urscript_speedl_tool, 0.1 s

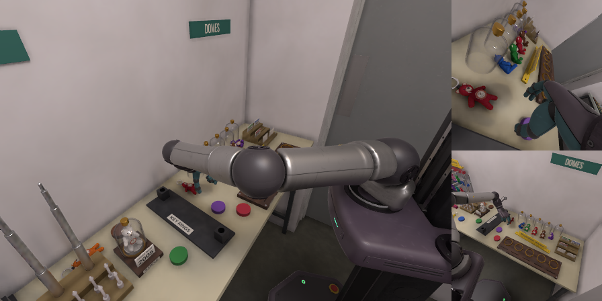R -77 578 651, 9 99 -8, 67 0 74, 61, tips 15 9 124, 24 85 126, 6 85 125, -10 40 66, -21 39 60. Base. Camera 1499, 0 54 84, 100 0 0

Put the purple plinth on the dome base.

speedl(in_tool([-0.053, -0.010, 0.003, -0.08, 0.00, -0.64]), a=5)
rq_move(91)
set_thumb([0.000, 0.000, 0.000])
set_index([0.000, 0.000, 0.000])
set_middle([0.000, 0.000, 0.000])
set_ring([0.000, 0.000, 0.000])
set_little([0.000, 0.000, 0.000])
set_base([0.000, 0.000, 0.00])
